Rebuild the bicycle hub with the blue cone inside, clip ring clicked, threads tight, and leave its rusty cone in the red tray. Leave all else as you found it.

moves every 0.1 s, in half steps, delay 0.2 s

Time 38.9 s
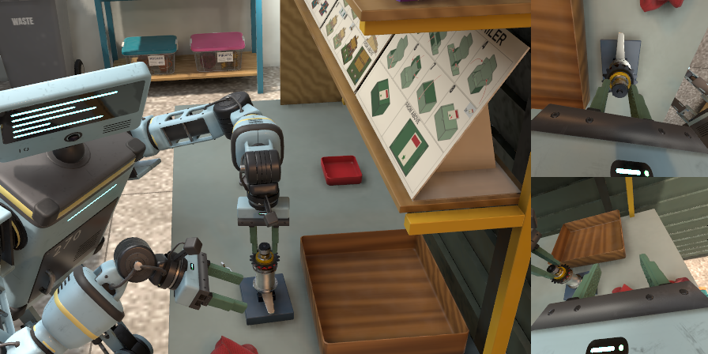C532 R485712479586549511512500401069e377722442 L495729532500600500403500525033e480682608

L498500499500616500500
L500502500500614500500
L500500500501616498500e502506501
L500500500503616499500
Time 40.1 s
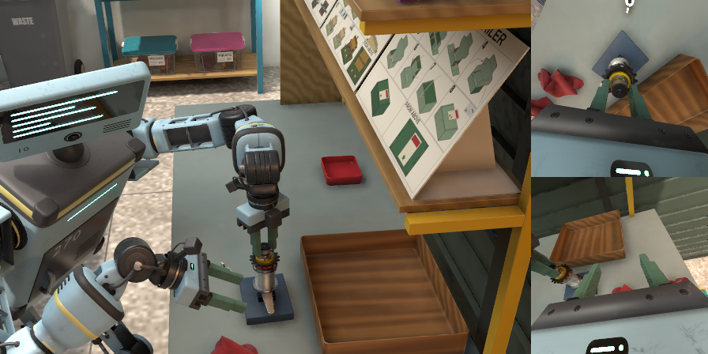C532 R485712479586549511512500401069e377721442 L495730532500600500583500555033e482688607

L500500500500504500500
hold
hold
L500500500500498500494
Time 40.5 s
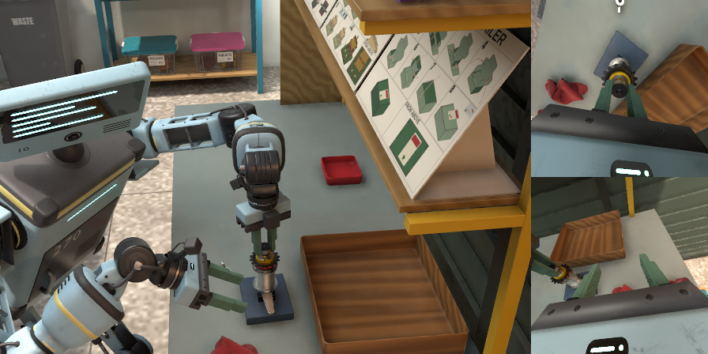C532 R485712479586549511512500401069e377721442 L495729532500600500587500549024e482688607

hold
L500500500500500500500
hold
L500500500500492500500
L500500500500452500500
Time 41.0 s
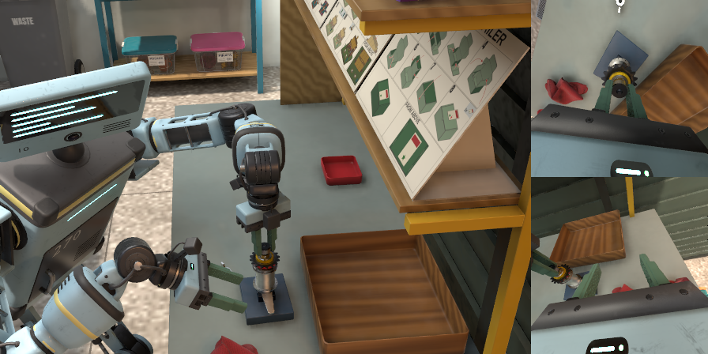C532 R485712479586549511512500401069e377721442 L495729532500600500587500550024e482688607

L500500500500410500500
L500500500499390502500
L500500500497386501500
L500500500497384501500
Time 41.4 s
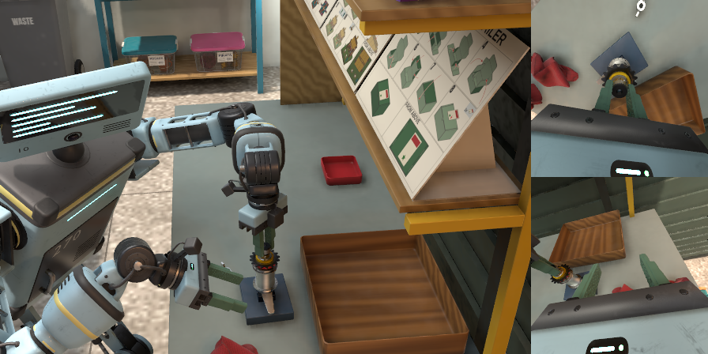C532 R485712479586549511512500401069e377721442 L495729532500600500548500588024e481687607

L500500500497384501500e496484503
L500500500497384501500
L500500500497384501500
L500500500497384501500
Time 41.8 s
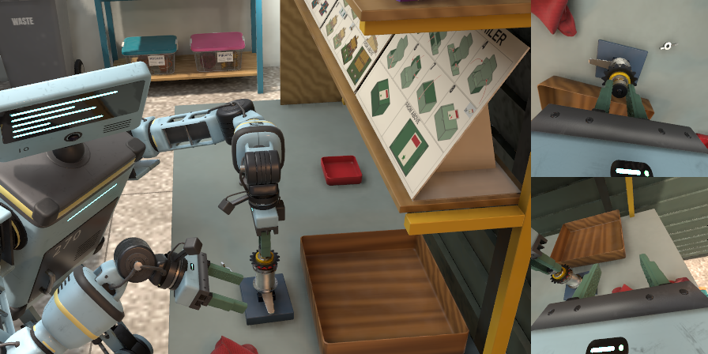C532 R485712479586549511512500401069e377722442 L495729532500600500465500594024e481685607

L500500500498384499500
L500500500500384500500e494484504
L500500500500384500500
L500500500498384499500
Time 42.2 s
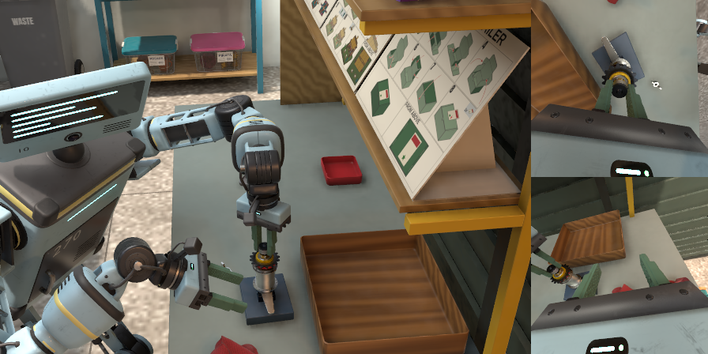C532 R485712479586549511512500401069e377722442 L495729532500600500403500524024e480682608

L500500500497384501500
L500500500497384501500e493480501
L500500500499384502500
L500500500499384502500
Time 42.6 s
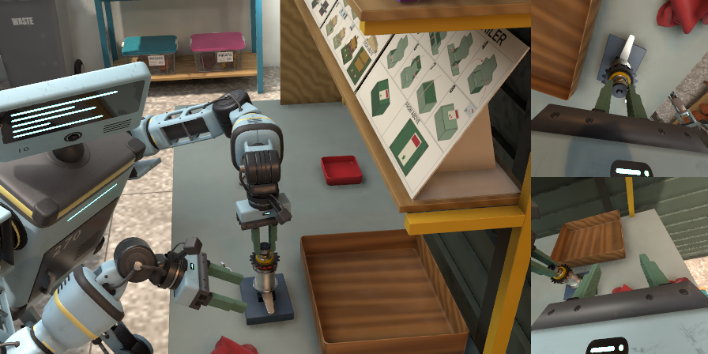C532 R485712479586549511512500401069e377722442 L495729532500600500413500451024e479679608

L500500500499384502500
L500500500497384501500
L500500500497384501500
L500500500497384501500e489478499
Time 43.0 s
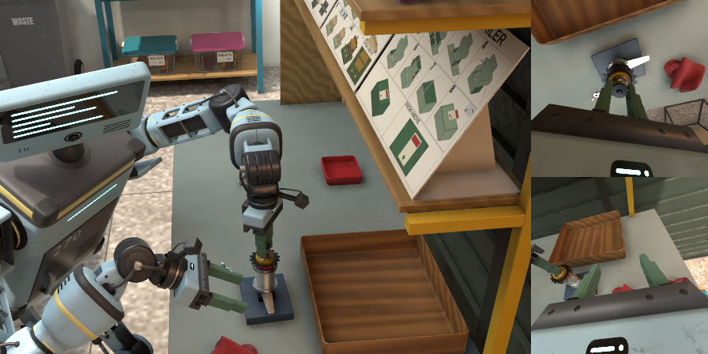C532 R485712479586549511512500401069e377722442 L495729532500600500480500402024e477676607

L500500500497384501500
L500500500497384501500
L500500500499388502500
L500498500500404500500
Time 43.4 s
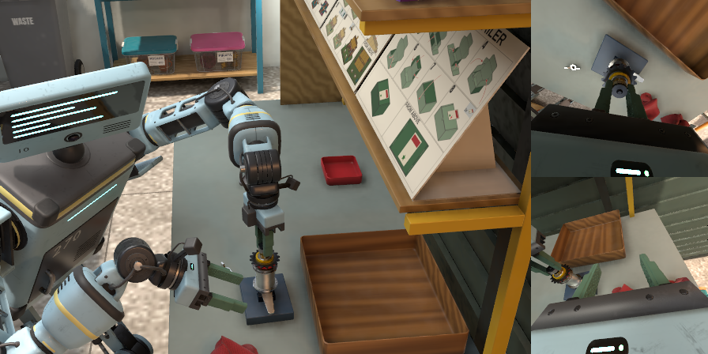C532 R485712479586549511512500401069e377722442 L495729532500600500561500421024e475671607

L500498500500424500500
L500500500500448500500
L500500500498468499510
L500500500498486499509
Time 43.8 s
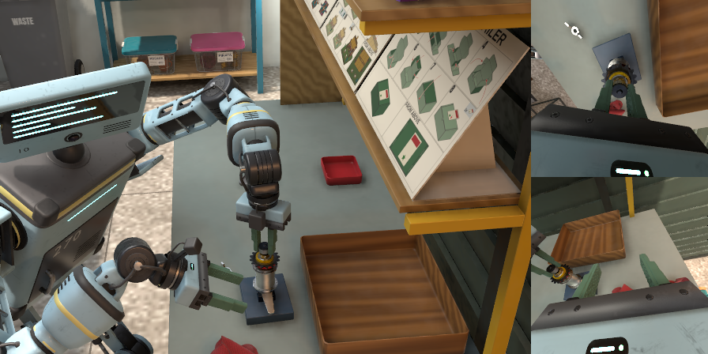C532 R485712479586549511512500401069e377722442 L495729532500600500595500467024e473669606

L500500500500496500500
hold
L500500500500508500500e498496499
L500500500500548500500e502502501
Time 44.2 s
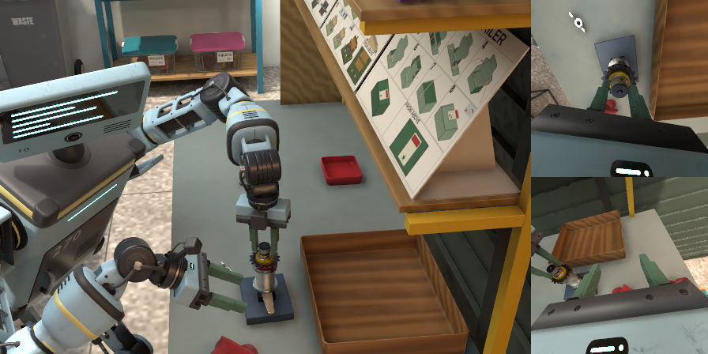C532 R485712479586549511512500401069e377722442 L495729532500600500596500474033e473669606

L500500500500590500500
L502500501503612499500
L502500501501616498500
L500500500500616500500
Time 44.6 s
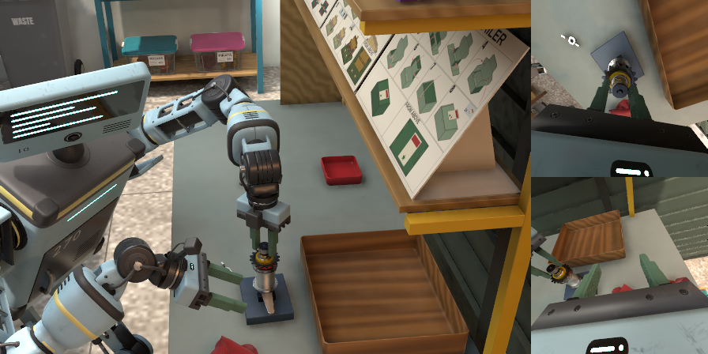C532 R485712479586549511512500401069e377722442 L495729532500600500568500427033e474671607

L500500500500616500500
L500500500501616498500
L500500500501616498500e506512501
L500500500501614498500
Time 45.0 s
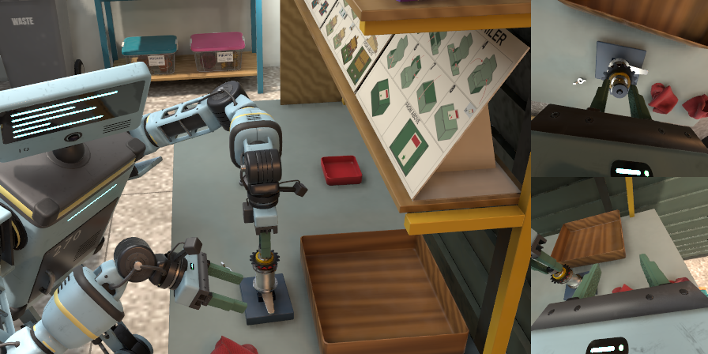C532 R485712479586549511512500401069e377722442 L495729532500600500489500401033e477676608

L500500500501616498500
L500502500503616499500
L500500500503616499500
L498500499500616500500e504510500
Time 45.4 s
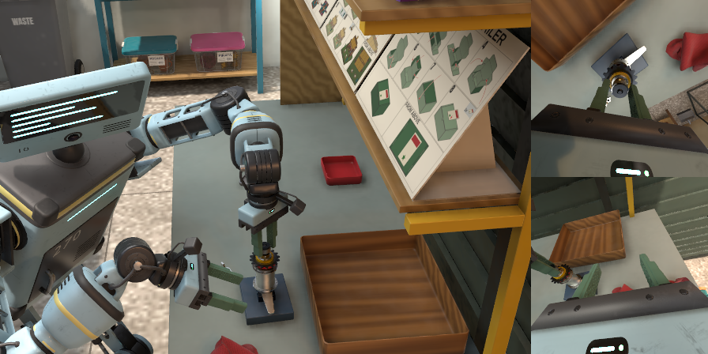C532 R485712479586549511512500401069e377722442 L495729532500600500412500453033e479679608

L500500500500616500500
L500500500501616498500
L500502500501614498500
L500500500500614500500
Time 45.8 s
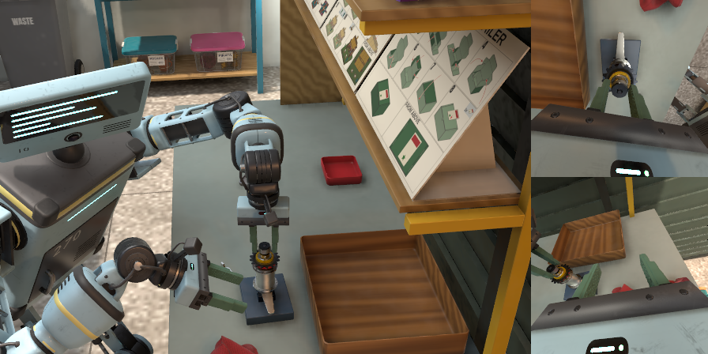C532 R485712479586549511512500401069e377722442 L495729532500600500407501536033e480682608

L500500500502616501500
L500500500503616499500e502508496
L500500500501616498500
L500500500501616498500
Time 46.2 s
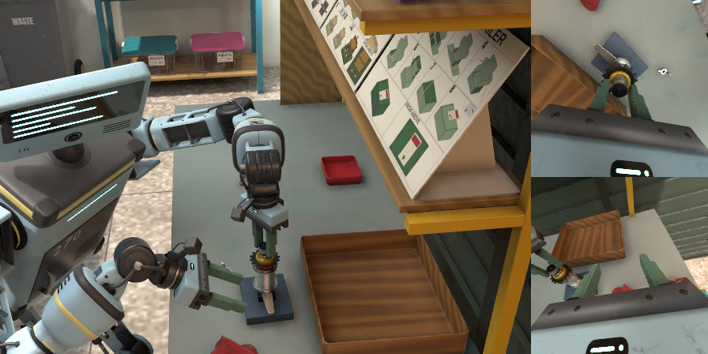C532 R485712479586549511512500401069e377721442 L495729532500600500456500590033e481685607

L500502500501616498500
L500500500501616498500
L500500500502612501500e500504500
L500500500502596501500
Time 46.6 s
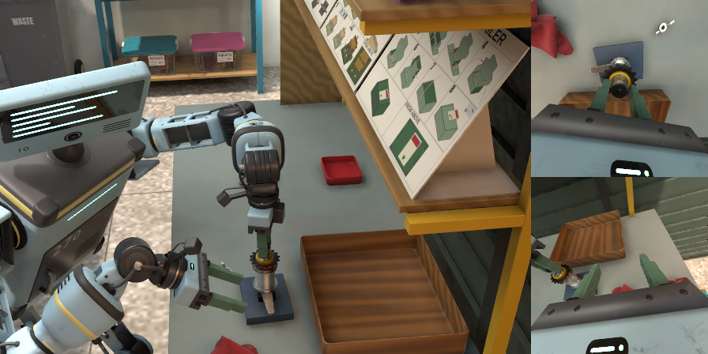C532 R485712479586549511512500401069e377721442 L495729532500600500549500587033e481687607

L500500500501576498500
L500500500501552498500
L500500500500530500487
L500500500500514500500
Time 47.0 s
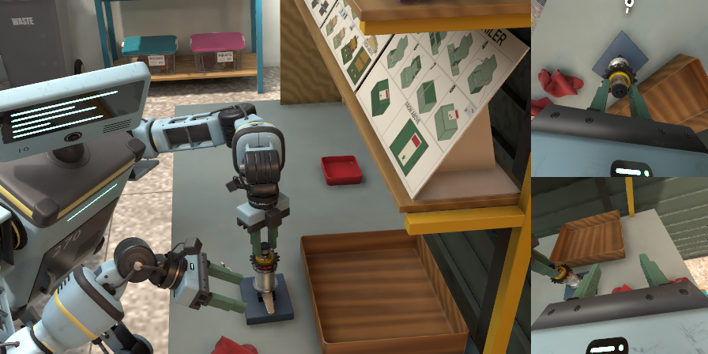C532 R485712479586549511512500401069e377722442 L495729532500600500585500553033e482688607

hold
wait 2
L500500500500500500494
hold
hold
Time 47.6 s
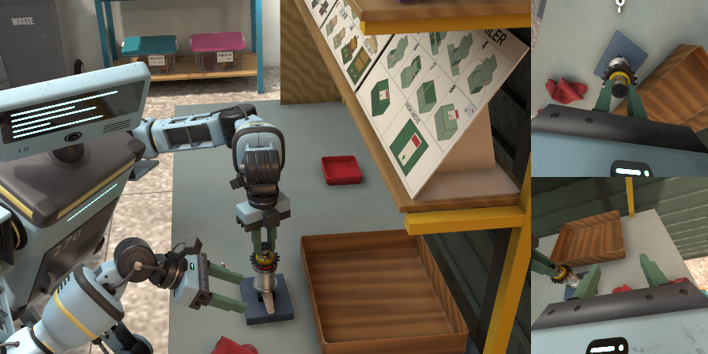C532 R485712479586549511512500401069e377722442 L495729532500600500587500549024e482688607

L500500500500452500500
L500500500500404500500
L500500500499386502500
L500500500499386502500e496488503
L500500500499384502500
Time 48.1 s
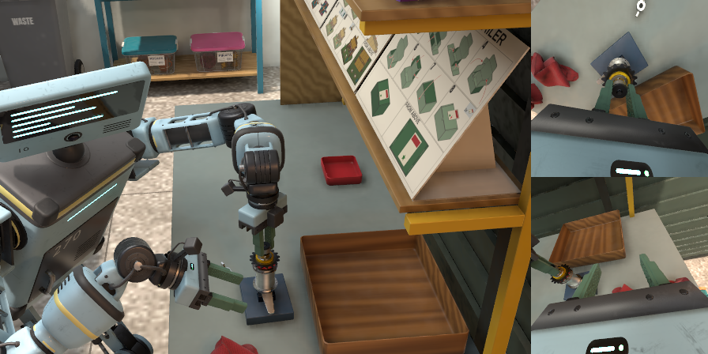C532 R485712479586549511512500401069e377722442 L495729532500600500548500588024e481688607

L500500500497384501500
L500500500497384501500
L500500500497384501500e496484503
L500500500497384501500
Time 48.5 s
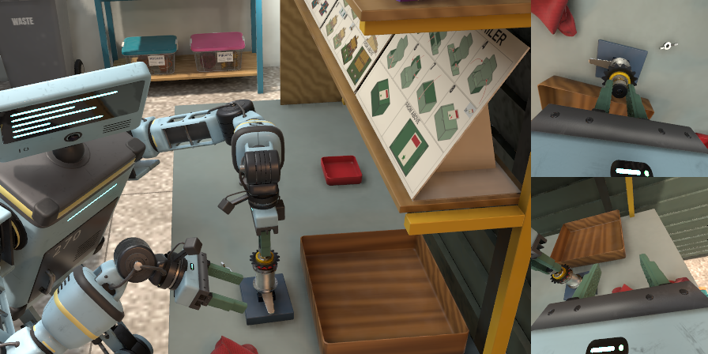C532 R485712479586549511512500401069e377722442 L495729532500600500465500594024e481685607

L500500500498384499500
L500500500498384499500
L500500500497384501500
L500500500497384501500e495482502
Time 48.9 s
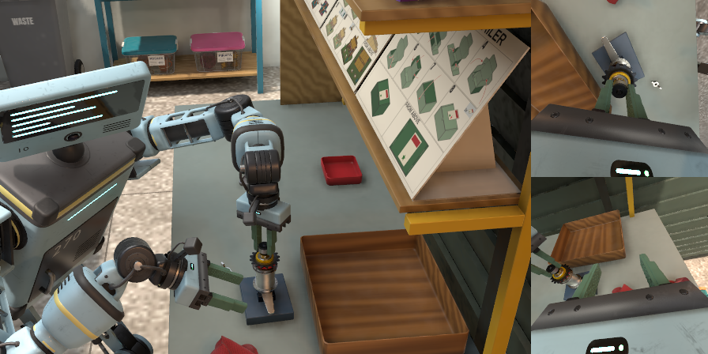C532 R485712479586549511512500401069e377721442 L495729532500600500406500534024e480682607

L500500500500384500500
L500500500499384502500
L500500500499384502500
L500500500499384502500
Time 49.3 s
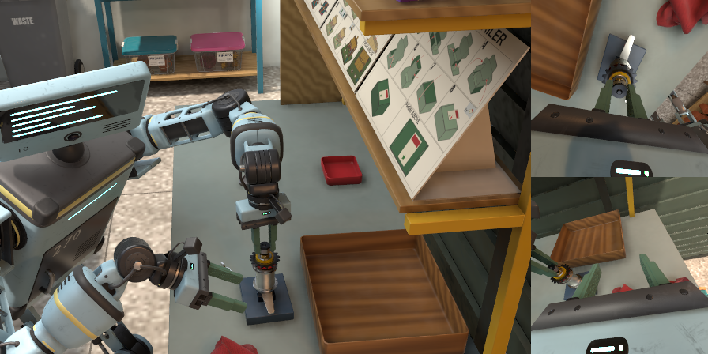C532 R485712479586549511512500401069e377721442 L495729532500600500413500451024e479679608

L500500500499384502500e491482500
L500500500497384501500
L500500500497384501500
L500500500497386501500
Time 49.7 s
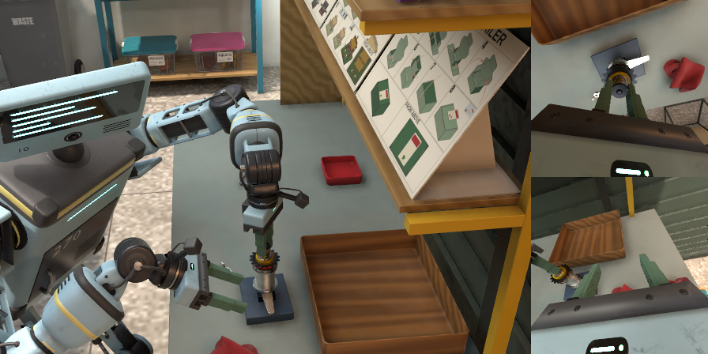C532 R485713479586550511512500401069e377722442 L495729532500600500480500402024e477676607

L500498500497386501500e489478499
L500498500497384501500
L500498500497386501500
L500498500499402502500
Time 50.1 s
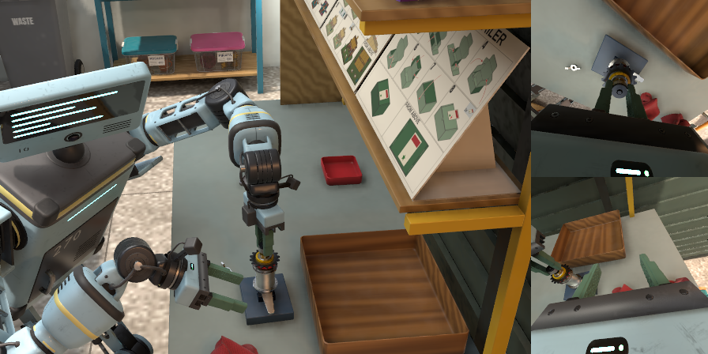C532 R485712479586549511512500401069e377722442 L495729532500600500561500421024e475671607

L500498500500424500500
L500498500500448500500
L500498500500468500510
L500498500500486500509
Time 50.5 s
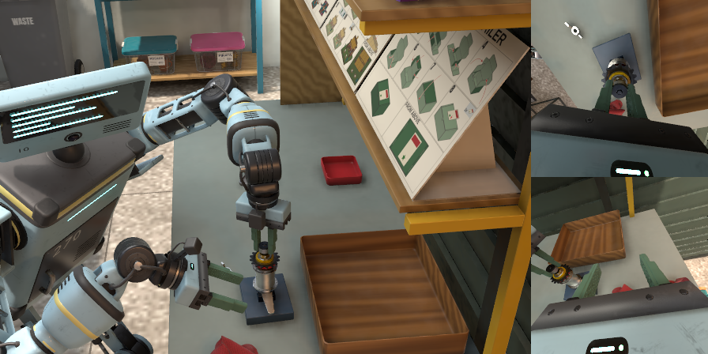C532 R485712479586549511512500401069e377722442 L495729532500600500595500470024e473669606

hold
L500502500500500500500
L500502500500508500500
L500502500500548500500
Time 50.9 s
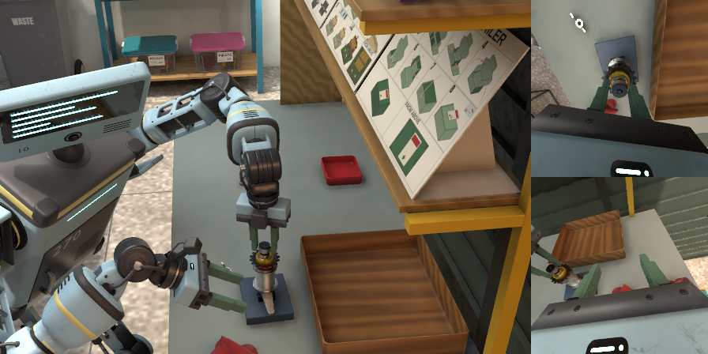C532 R485712479586549511512500401069e377722442 L495729532500600500596500474033e473669606

L500500500500590500500e508512502
L500500500501610498500
L500500500501614498500
L500500500501616498500
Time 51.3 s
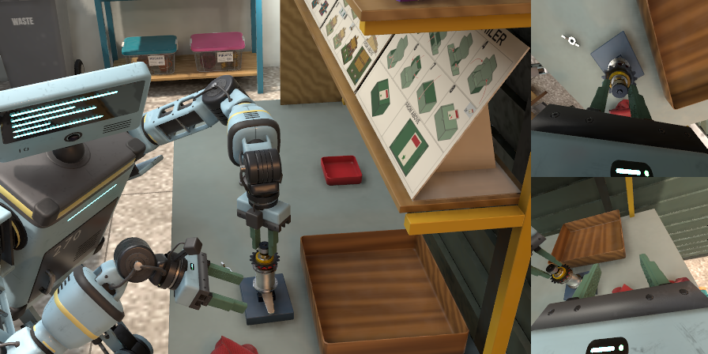C532 R485712479586549511512500401069e377722442 L495729532500600500568500427033e474671607

L502500501501616498500
L500500500503616499500
L500500500502616501500e506514501
L500500500500616500500
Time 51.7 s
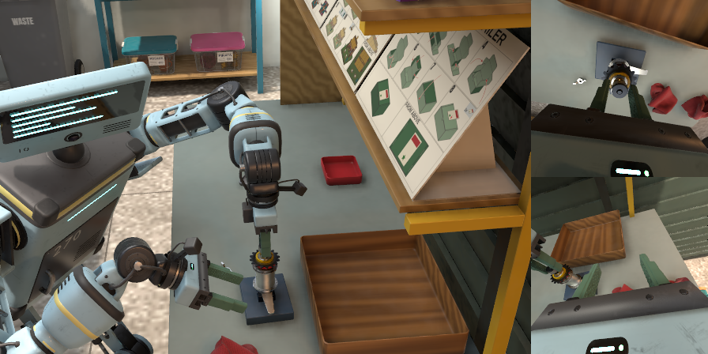C532 R485712479586549511512500401069e377722442 L495729532500600500489500401033e477676608

L500500500501616498500
L500502500501616498500
L500500500501616498500
L500500500502616501500
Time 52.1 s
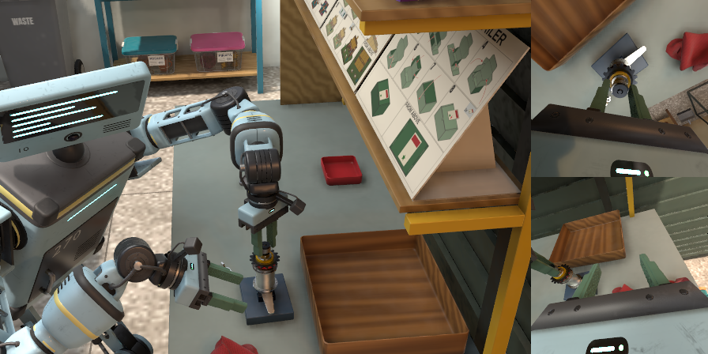C532 R485712479586549511512500401069e377721442 L495729532500600500412500453033e479679608

L500500500502616501500e503510499
L498502499501614498500
L500500500501616498500
L500500500501616498500
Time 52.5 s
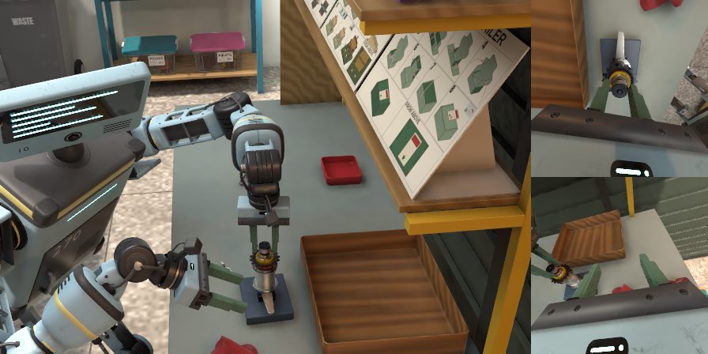C532 R485712479586550511512500401069e377722442 L495729532500600500403500525033e480682608

L500500500500616500500
L500500500502616501500
L500500500503616499500e501506498
L500500500501614498500
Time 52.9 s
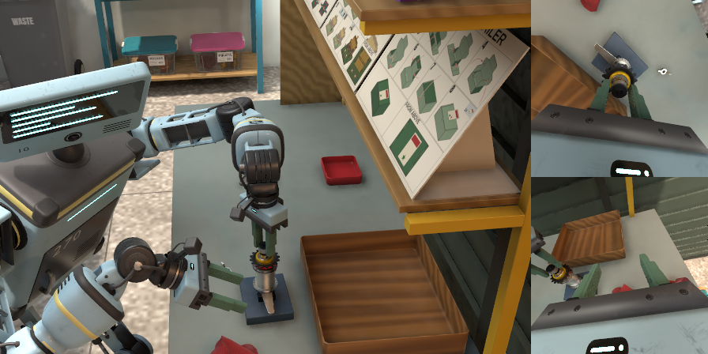C532 R485712479586549511512500401069e377722442 L495729532500600500456500590033e481685607

L500500500500614500500
L500502500502616501500
L501500498501614498500
L500500500501596498500
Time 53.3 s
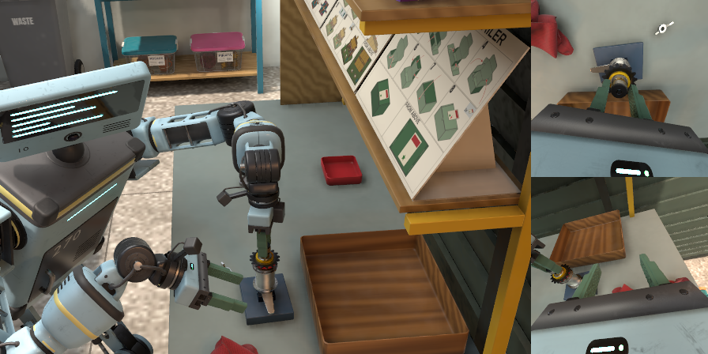C532 R485712479586549511512500401069e377721442 L495729532500600500539500592033e481687607

L500500500501576498500e499498502
L500500500500552500500
L500500500500532500487
hold
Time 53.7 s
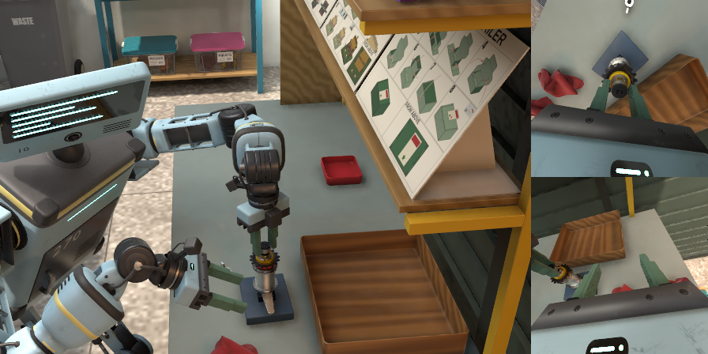C532 R485713479586550511512500401069e377722442 L495729532500600500584500555033e481688607

L500500500
L500500500500500500500
hold
L500500500500500500494
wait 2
L500500500500454500500
L500500500500408500500
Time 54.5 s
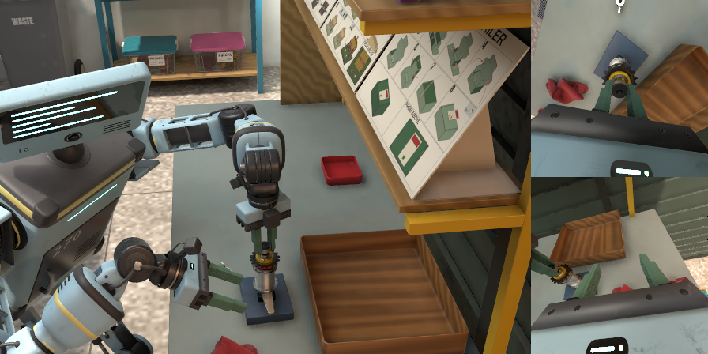C532 R485712479586549511512500401069e377722442 L495729532500600500587500549024e482688607

L500500500499390502500
L500500500499390502500
L500500500499390502500
L500500500497390501500e497484501
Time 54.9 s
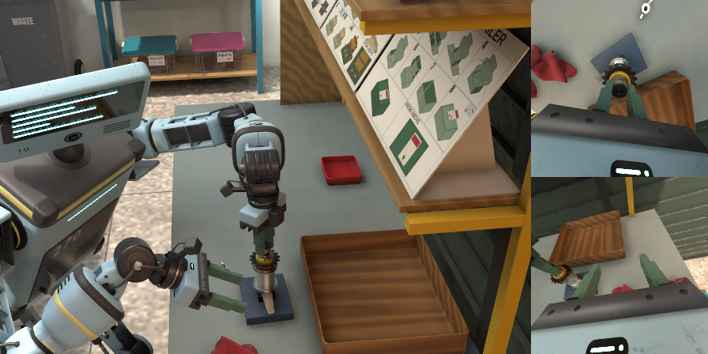C532 R485712479586549511512500401069e377722442 L495729532500600500540500591024e481687607

L500500500497388501500
L500500500497388501500
L500500500498390499500
L500500500498390499500
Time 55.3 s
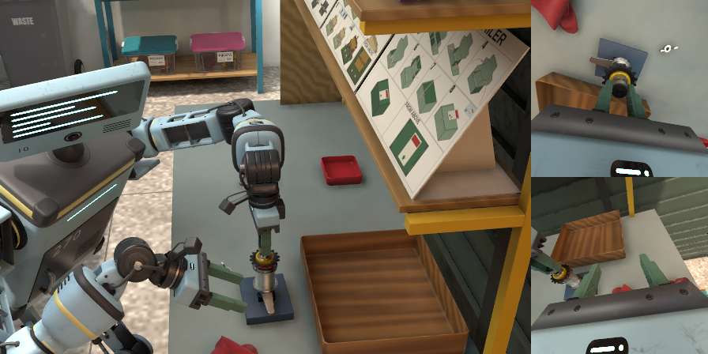C532 R485712479586549511512500401069e377721442 L495729532500600500460500592024e480684607

L500500500497388501500
L500500500497388501500e495482502
L500500500498390499500
L500500500500390500500
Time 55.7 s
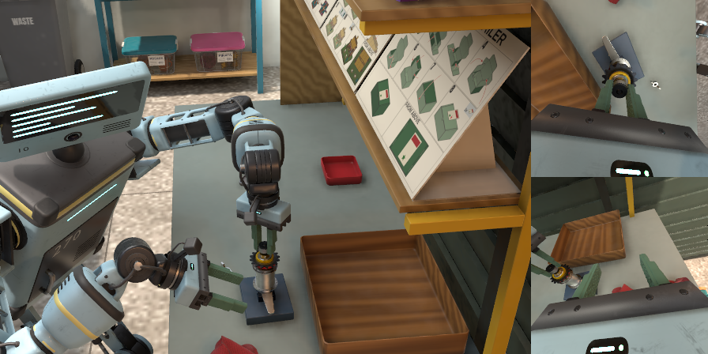C532 R485712479586549511512500401069e377722442 L495729532500600500406500533024e480682608

L500500500499390502500
L500500500499390502500
L500500500499390502500
L500500500497388501500e493480501
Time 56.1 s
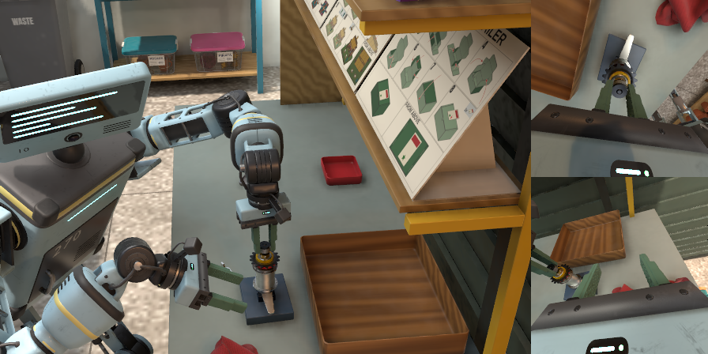C532 R485712479586549511512500401069e377722442 L495729532500600500411500454024e479679607

L500498500497388501500
L500498500497390501500
L500498500497390501500
L500498500497392501500
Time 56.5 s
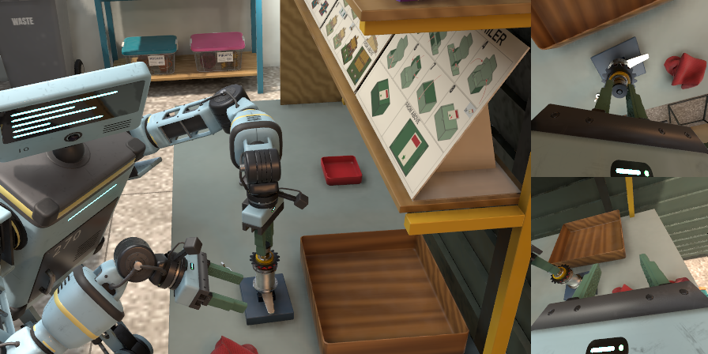C532 R485712479586549511512500401069e377722442 L495729532500600500473500404024e477676607

L500496500497408501500e489478499
L500496500500426500500
L500498500500450500500
L500500500500470500500
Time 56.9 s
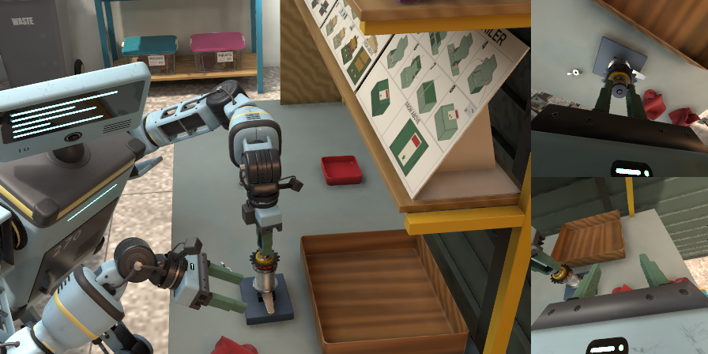C532 R485712479586549511512500401069e377722442 L495728532500600500550500413024e475672607

L502498501500486500500
L500496500
L500496500
hold
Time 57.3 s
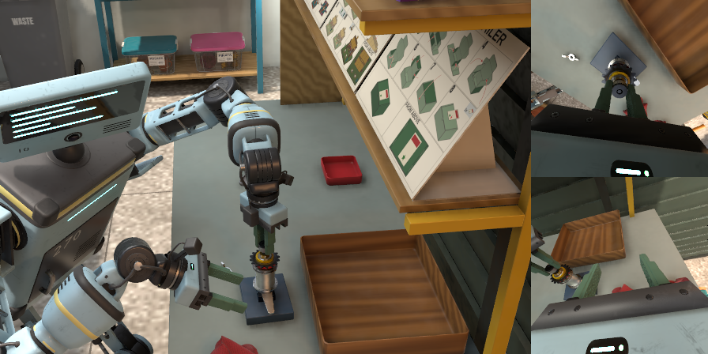C532 R485712479586549511512500401069e377722442 L495728532500600500561500421024e475671607

hold
hold
L500486500
R499502502 L499470502
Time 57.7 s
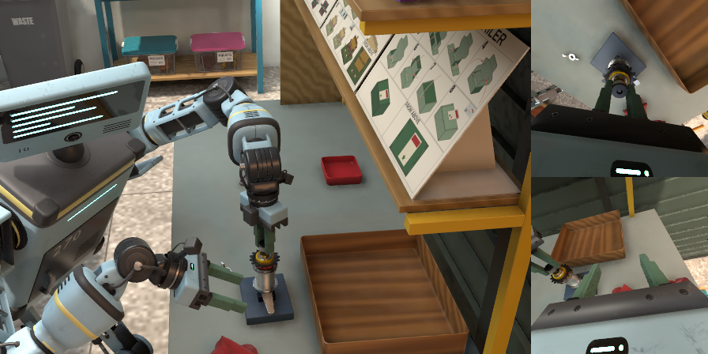C532 R485712479586549511512500401069e377722442 L495728532500600500561500421024e474671607

R498506513 L496456509500502500500
R498514528500498500500 L494452522500506500500
R495528551499496502500 L489466555500514500500
R494538573499494502500 L482494584500522500500
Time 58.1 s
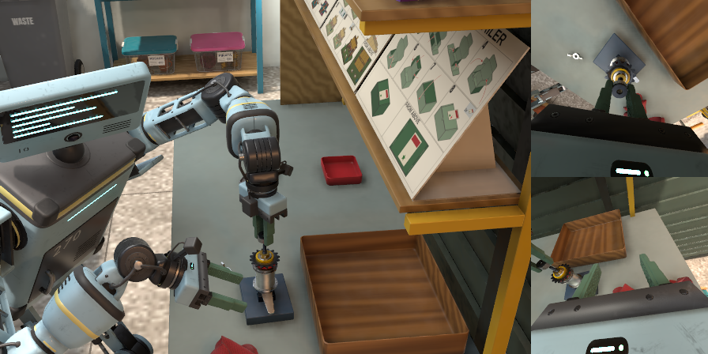C532 R485714482586549511513500401069e378722442 L495719534500600500560500420024e473668609

R493544583500492500500 L479520603499526502500
R492544585500492500500 L478542605501526503500e522532611
R491546582502492501500 L478560596502526501500e522548602
R492544581502492501500 L481574586502524501500e514548591
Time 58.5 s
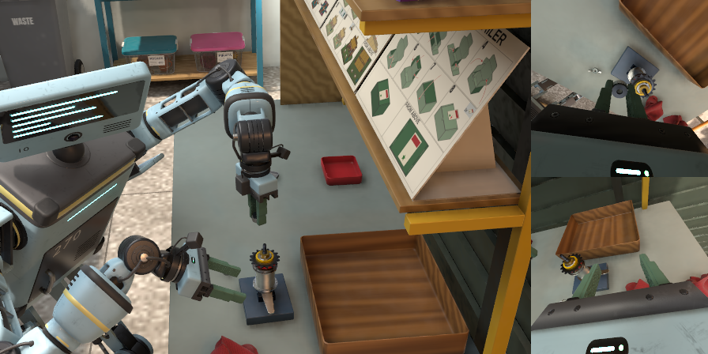C532 R483723499585550515518500402069e382727445 L490722554500600499545499411024e476669631

R491546582499492502500 L484588574500520500500e508546575
R491544582499492502500 L488598563500516500500e506548565
R492542576500494500500 L490604548500512500500e508550544
R494538568500494500500 L492606534502508501500e509548531
